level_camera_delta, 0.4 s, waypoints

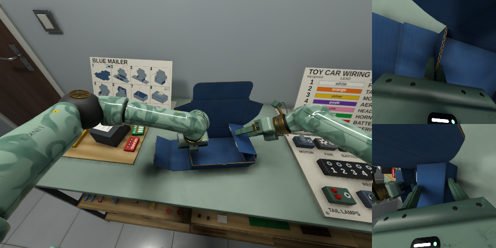R 234 425 361, -63 71 32, 78 55 31, 69. L 21 499 339, -3 97 24, 99 0 12, 2. Base. Head 8 46. Camera 1320, 0 72 70, 100 0 0

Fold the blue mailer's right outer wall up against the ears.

R496506499499502495496 L500511498499501500498 B500500500
